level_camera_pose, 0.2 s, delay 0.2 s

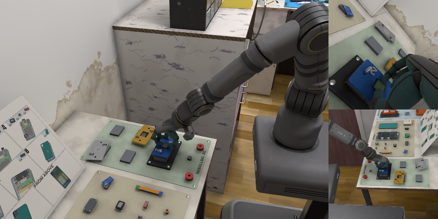R -24 624 635, 0 100 0, -94 0 34, 7, tips 15 24 90, 15 52 91, 5 37 55. Base. Camera 660, -3 60 80, 100 4 0
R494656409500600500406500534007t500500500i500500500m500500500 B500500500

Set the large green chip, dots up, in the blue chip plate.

R493656409500600502405499533000t500502499i501497499
